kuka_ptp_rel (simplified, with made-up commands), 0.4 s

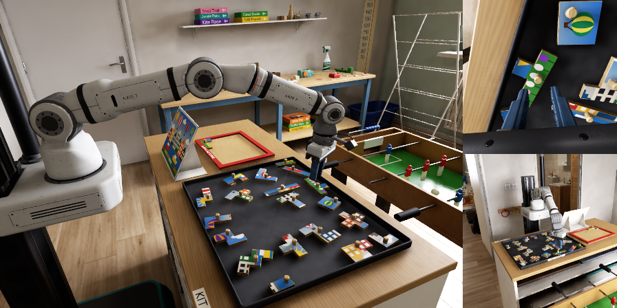R joints 16 74 41 5 71 45, 768 -179 61, -6 10 -99, -89 -46 1, 28. Torso joints 552. Base. Camera 235 -861 536, 30 85 -42, 93 -36 -5

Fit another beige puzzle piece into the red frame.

PTP_REL {A1 0.24, A2 1.45, A3 -2.72, A4 -0.24, A5 1.38, A6 0.18}
